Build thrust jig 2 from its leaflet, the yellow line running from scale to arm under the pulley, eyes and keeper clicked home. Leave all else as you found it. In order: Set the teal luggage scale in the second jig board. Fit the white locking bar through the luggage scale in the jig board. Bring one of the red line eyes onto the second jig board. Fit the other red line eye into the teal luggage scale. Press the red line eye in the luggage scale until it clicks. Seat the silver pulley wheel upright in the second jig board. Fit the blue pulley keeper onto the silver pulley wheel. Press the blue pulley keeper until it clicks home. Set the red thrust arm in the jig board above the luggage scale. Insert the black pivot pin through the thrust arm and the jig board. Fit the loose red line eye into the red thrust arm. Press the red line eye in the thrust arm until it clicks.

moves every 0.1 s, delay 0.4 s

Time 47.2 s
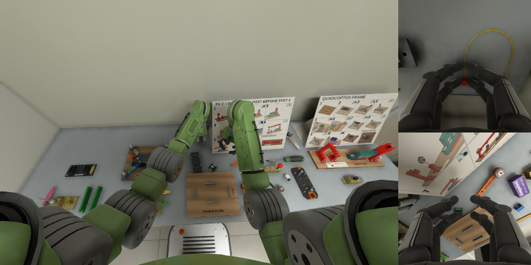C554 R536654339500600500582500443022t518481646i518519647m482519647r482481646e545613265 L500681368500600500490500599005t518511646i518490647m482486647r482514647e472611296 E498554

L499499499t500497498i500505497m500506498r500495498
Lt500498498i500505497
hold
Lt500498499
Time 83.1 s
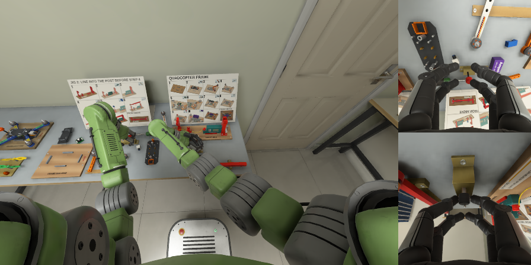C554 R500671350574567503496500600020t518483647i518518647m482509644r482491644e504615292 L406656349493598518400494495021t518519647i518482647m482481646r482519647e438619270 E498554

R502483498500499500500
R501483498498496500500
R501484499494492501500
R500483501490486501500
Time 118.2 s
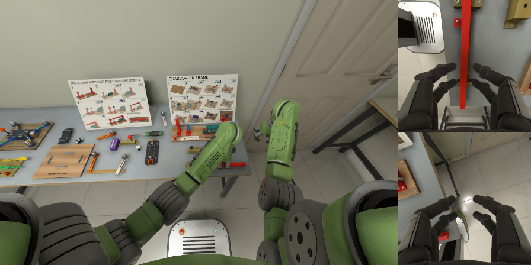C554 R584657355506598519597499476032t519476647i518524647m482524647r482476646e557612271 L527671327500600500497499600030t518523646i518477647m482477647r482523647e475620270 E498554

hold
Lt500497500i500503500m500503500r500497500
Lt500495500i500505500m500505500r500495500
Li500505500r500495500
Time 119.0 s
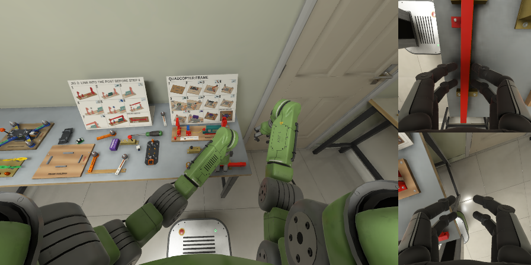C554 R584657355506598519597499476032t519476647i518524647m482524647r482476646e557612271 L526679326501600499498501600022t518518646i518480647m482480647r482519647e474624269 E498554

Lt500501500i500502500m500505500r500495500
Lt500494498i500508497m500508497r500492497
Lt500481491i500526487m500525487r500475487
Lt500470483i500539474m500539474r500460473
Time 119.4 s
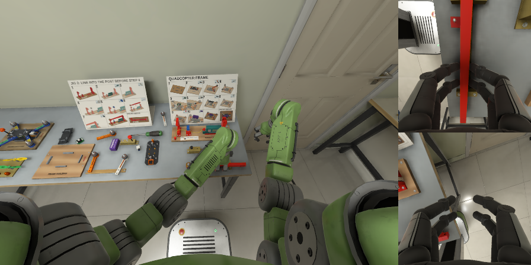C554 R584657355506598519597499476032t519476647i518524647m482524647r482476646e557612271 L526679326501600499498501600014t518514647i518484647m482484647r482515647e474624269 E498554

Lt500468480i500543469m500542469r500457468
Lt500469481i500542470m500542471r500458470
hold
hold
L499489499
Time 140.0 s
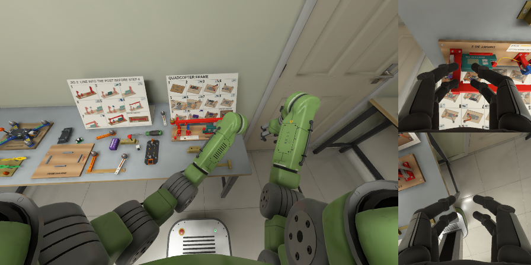C554 R584641345506598519597499476032t519476647i518524647m482524647r482476646e556610267 L530655369498583555400500496022t519519646i518481647m482481646r482520646e483624279 E498554

L500497492
L498496482500500500500m500499501
L486497477497500500500
L471499479495500500500
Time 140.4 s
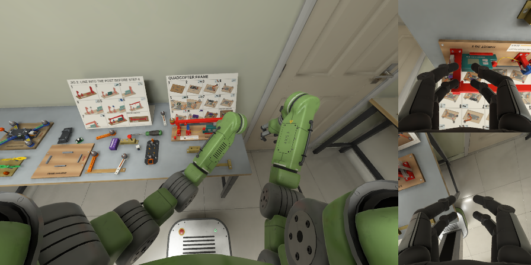C554 R584641345506598519597499476032t519476647i518524647m482524647r482476646e556610267 L530655370498583555400500496022t519519646i518481647m482481646r482520646e482624279 E498554

L454502489492500500500
L442506499490499500500m500501499
L436507505489499499500
L435507506488500499500
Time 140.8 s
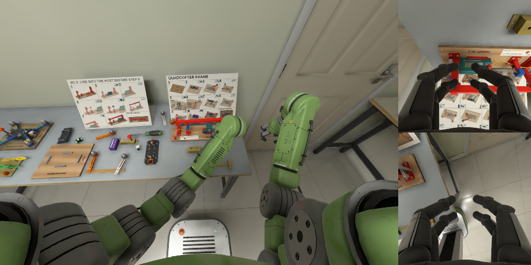C554 R584641345506598519597499476032t519476647i518524647m482524647r482476646e556610266 L527654363498584554400500496022t519519646i518481647m482480647r482520646e480626275 E498554

L435504505488500500500
L436503505489499500500
L436503505489499500500
L438506504489500500500
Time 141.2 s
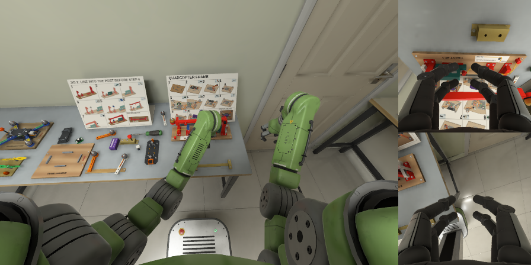C554 R584641345506598519597499476032t519476647i518524647m482524647r482476646e556610267 L500657362499592539400501496022t519519646i518481647m482481646r482520646e467629274 E498554

Re500501501 L447516504491500501500e482492510
L458525503493500501500
L476527501
L491522500499499500500
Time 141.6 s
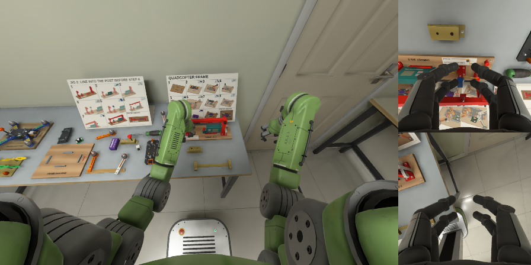C554 R584641345506598519597499476032t519476647i518524647m482524647r482476646e556610267 L474659364500597524400501496022t519519646i518481647m482481646r482520646e458626279 E498554

L499512499
hold
hold
hold
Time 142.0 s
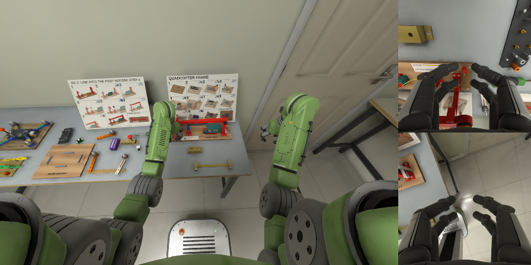C554 R584642345506598519597499476032t519476647i518524647m482524647r482476646e557611266 L462670365500599517400501495022t519519646i518481647m482481646r482520646e454628280 E498554

hold
hold
hold
L501506500500501501500
L502513500
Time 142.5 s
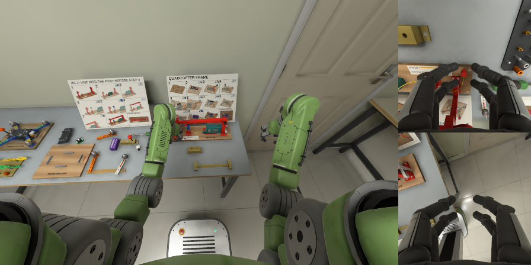C554 R584642345506598519597499476032t519476647i518524647m482524647r482476646e556611266 L462671365500598517400501495022t519519646i518481647m482481646r482520646e454628280 E498554

L501517499
L500515499
L499508499
L500502499
hold
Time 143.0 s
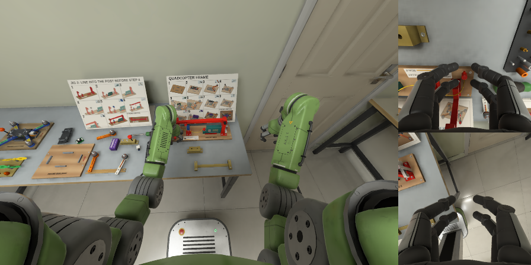C554 R584642345506598519597499476032t519476647i518524647m482524647r482476646e556611267 L463675365499599517400500496022t519519646i518481647m482481646r482520646e454629280 E498554

hold
Lt500498500i500503500m500502500r500497500
Lt500496500i500505500m500504500r500495500
hold
Lt500496500i500505500m500504500r500498500
Lt500496500i500505500m500504500r500501500
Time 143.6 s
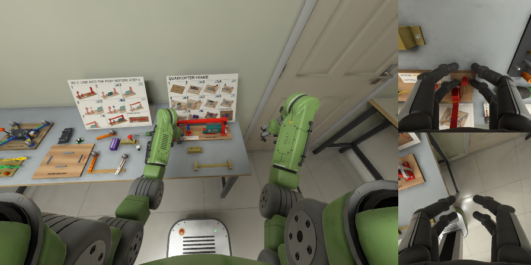C554 R584642345506598519597499476032t519476647i518524647m482524647r482476646e556611267 L463678365499598517400500496022t519519646i518481647m482481646r482519646e454630279 E498554

Lt500496501i500505500m500504501r500501500
Lt500496500i500505500m500504500
Lt500495500i500505500m500505500
Lt500495500i500505500m500506500
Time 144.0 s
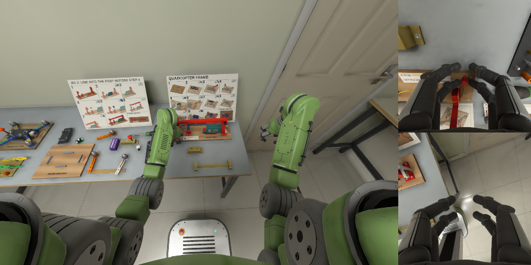C554 R584642345506598519597499476032t519476647i518524647m482524647r482476646e556611266 L463678365499598517400500496011t519514646i518487647m482486646r482517647e454630279 E498554

Lt500495500i500505500
Lt500499499i500501499m500502499r500498499
Lt500497498i500506497m500506497r500492498
Lt500498498i500505497m500505497r500493498
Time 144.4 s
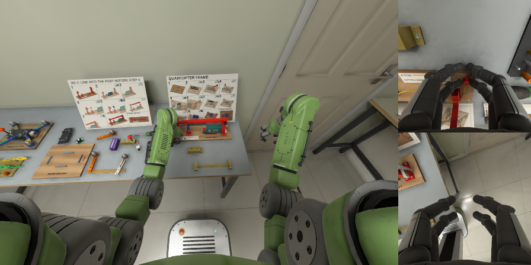C554 R584642345506598519597499476032t519476647i518524647m482524647r482476646e556611266 L463678365499598517400500496001t519509646i518492647m482489647r482518647e454630279 E498554

Lt500495498i500509496m500509496r500489497
Lt500498499i500504498m500504498r500494498
Lm500504498
hold
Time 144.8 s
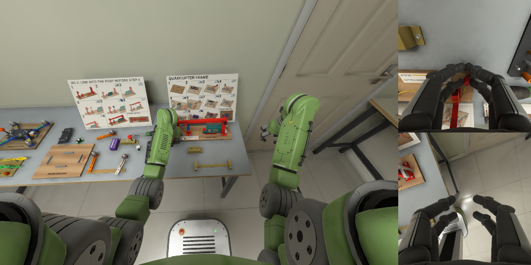C554 R584642345506598519597499476032t519476647i518524647m482524647r482476646e556611266 L463678365499598517400500496000t519507646i518494646m482491647r482518647e454630279 E498554

L500498499
L500490498
L503480497
L512470498
L522463499
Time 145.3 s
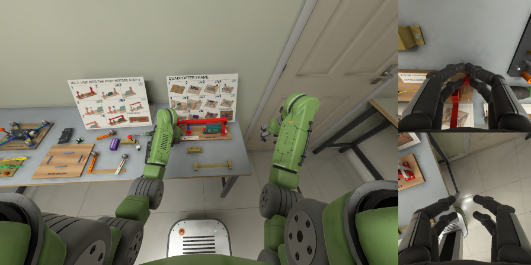C554 R584642345506598519597499476032t519476647i518524647m482524647r482476646e556611266 L463678365499598517400500496000t519507646i518494646m482491646r482517647e454630279 E498554

L530459501
L533458502
L529459506
L521462510
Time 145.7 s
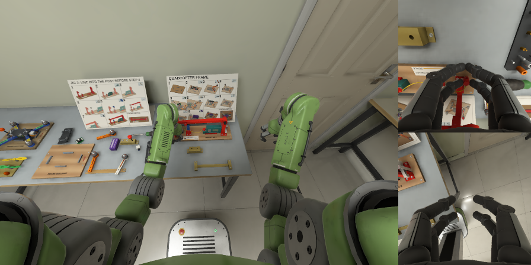C554 R584642345506598519597499476032t519476647i518524647m482524647r482476646e556611267 L466669365499598518400500496000t519507646i518494646m482491646r482517647e455628279 E498554

L511476513
L503491514
L500499509
L499499503500500499500
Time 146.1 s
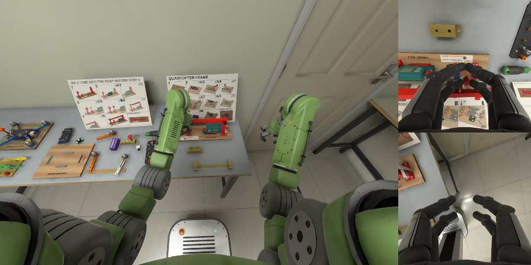C554 R584642345506598519597499476032t519476647i518524647m482524647r482476646e556611267 L480650368499598518400499496000t519507646i518494646m482491646r482517647e462618288 E498554

hold
Lt500498499
hold
hold
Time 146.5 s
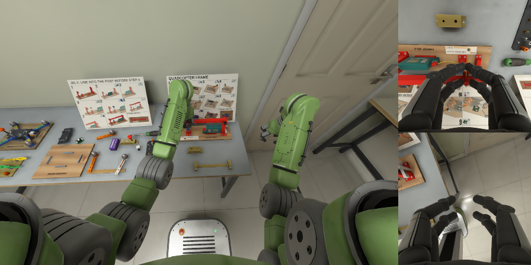C554 R584642345506598519597499476032t519476647i518524647m482524647r482476646e556611266 L481648372499599517400500496000t519507646i518494646m482491646r482517647e463615291 E498554

hold
Li500503499
hold
L499500499
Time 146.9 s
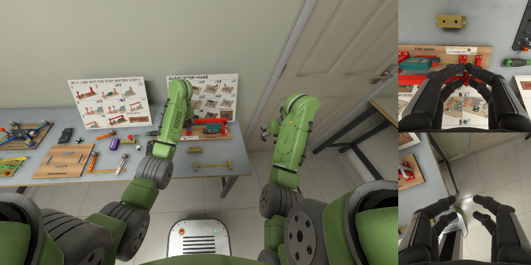C554 R584642345506598519597499476032t519476647i518524647m482524647r482476646e556611266 L481648372499599517400500496000t519507646i518495646m482491646r482517647e463615292 E498554

L499502498
L500503498
L500503499
L499502500
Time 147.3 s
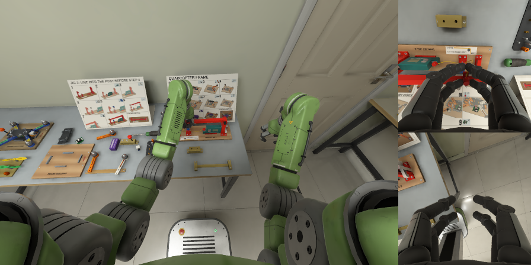C554 R584642345506598519597499476032t519476647i518524647m482524647r482476646e556611266 L481648372499599517400500496000t519507646i518494646m482491646r482517647e463615291 E498554

L499501501
L499501501
L499501500
L499501499
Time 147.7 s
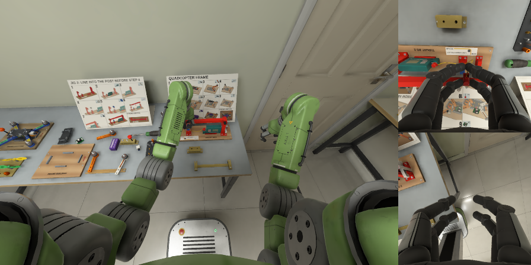C554 R584642345506598519597499476032t519476647i518524647m482524647r482476646e556611266 L481650372499599517400500496000t519507646i518494646m482491646r482517647e463616291 E498554

L499501498
L499502498
hold
L499501499
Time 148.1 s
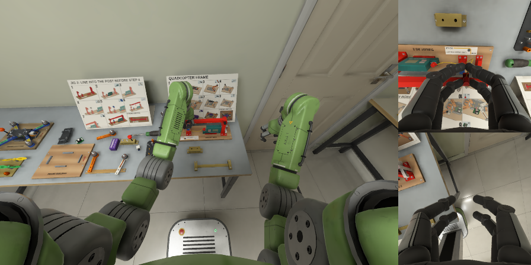C554 R584642345506598519597499476032t519476647i518524647m482524647r482476646e556611266 L481650372499599517400500496000t519507646i518494646m482491646r482517646e463616292 E498554

hold
hold
L499499499
L498498499t500500499i500501499m500503499r500496499
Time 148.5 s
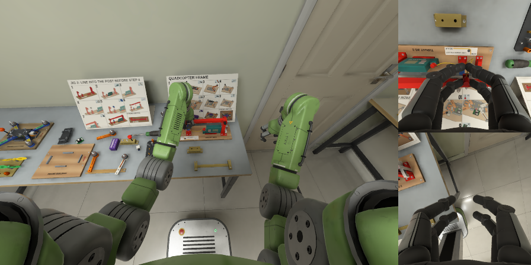C554 R584642345506598519597499476032t519476647i518524647m482524647r482476646e556611266 L481651372499599517400500496000t519507646i518494646m482491646r482517646e463616291 E498554

L497498499t500505501i500495500m500498500r500498500
L496497499t500508501i500490501m500494500r500499500
L497494499496500500500t500508501i500490501m500493500r500499500
L498492500491500500500m500494500r500501500
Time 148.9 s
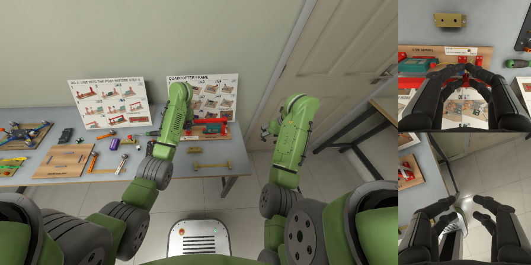C554 R584642345506598519597499476032t519476647i518524647m482524647r482476646e556611266 L481651372499599517400500496000t519508646i518494646m482491646r482517646e462616291 E498554

L499491501488500500500m500497500r500501500
L500491501489500499500
L500493500493500499500i500499500
hold
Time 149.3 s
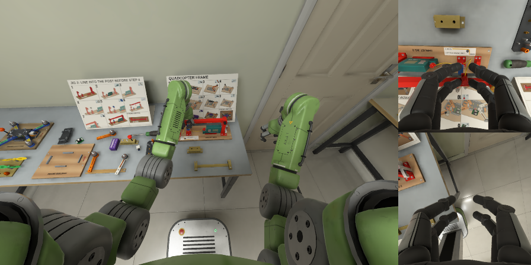C554 R584642345506598519597499476032t519476647i518524647m482524647r482476646e556611267 L480649372499599513400500496014t519515647i518486647m482485646r482516647e462615292 E498554

hold
Lt500497500i500503500m500502500r500497500
Lt500495500i500505500m500505500r500495500
Lt500495500i500506500r500495500
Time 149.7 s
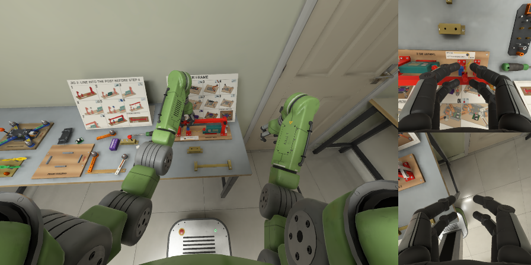C554 R584642345506598519597499476032t519476647i518524647m482524647r482476646e556611266 L480647372500600500400500496017t519517647i518484647m482483646r482517647e463606299 E498554

Lt500495500i500506500m500505500r500495500
Lt500495500i500506500m500505500r500495500
Lt500495500i500506500m500505500r500495500
Lt500495500i500506500m500505500r500495500
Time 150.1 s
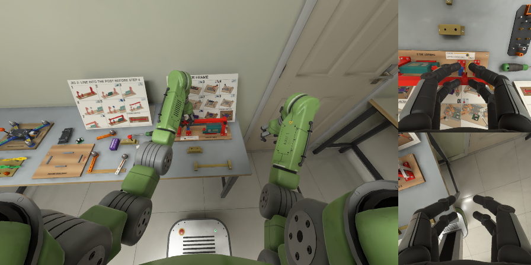C554 R584642345506598519597499476032t519476647i518524647m482524647r482476646e556611266 L480647372500600500400500496009t519512647i518487647m482486647r482513647e463605300 E498554

Lt500496500m500505500r500495500
L499500499t500496498i500506497m500504498r500495498
L499503499m500504498
L499506499
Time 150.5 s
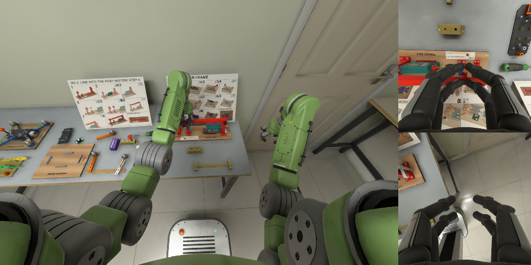C554 R584642345506598519597499476032t519476647i518524647m482524647r482476646e556611266 L480647372500600500400500496000t519507647i518493647m482491647r482509647e463605300 E498554

L499508498r500496498
L499509498
hold
hold
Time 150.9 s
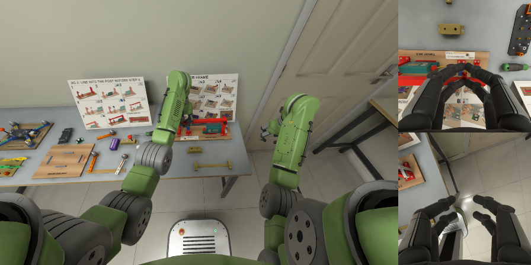C554 R584642345506598519597499476032t519476647i518524647m482524647r482476646e556611266 L480648373500600500400500496000t519506647i518494647m482494646r482507646e463606300 E498554

Lt500497499
L499503498
L500497496
L500489495t500498498i500504498m500502499r500496498
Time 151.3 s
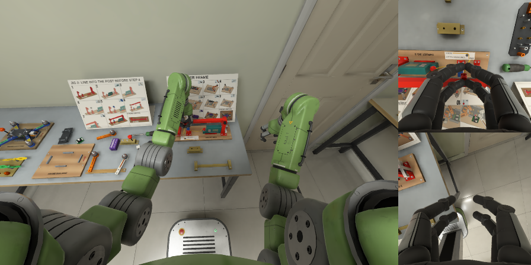C554 R584642345506598519597499476032t519476647i518524647m482524647r482476646e556611267 L480649373500600501400500496000t519506646i518494647m482494645r482507646e463607300 E498554

L500480493t500505499i500497499m500496500r500503500
L500475490t500514500i500486500m500487501r500513501
L500475486t500518501i500481501m500482501r500517501
L500478484i500483501r500515501
